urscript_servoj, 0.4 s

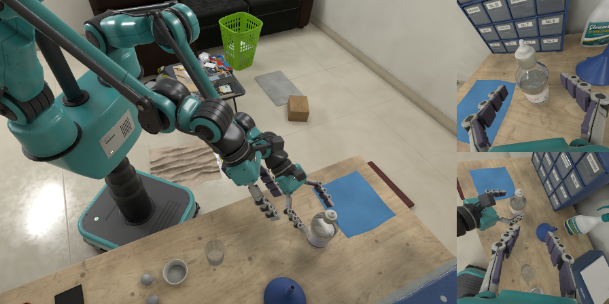R joints 0 30 125 0 55 166, 727 -183 1096, 58 0 -82, 19 -97 14, 57. L joints -15 70 140 20 32 157, 852 -88 928, 77 -39 -50, -45 -89 0, 109. Torso joints 244. Camera 746 -529 1679, -23 59 -77, 93 36 0
servoj([0.0055, 0.5288, 2.1876, 0.0005, 0.9526, 2.9003]) # right
rq_move(129) # right
servoj([-0.2606, 1.2298, 2.4500, 0.3477, 0.5515, 2.7395]) # left
rq_move(16) # left
set_torso([0.244])

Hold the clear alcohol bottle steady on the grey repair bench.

servoj([-0.0095, 0.5683, 2.1298, 0.0001, 1.0281, 2.8995]) # right
servoj([-0.2667, 1.3875, 2.4254, 0.4488, 0.4374, 2.6515]) # left
rq_move(44) # left
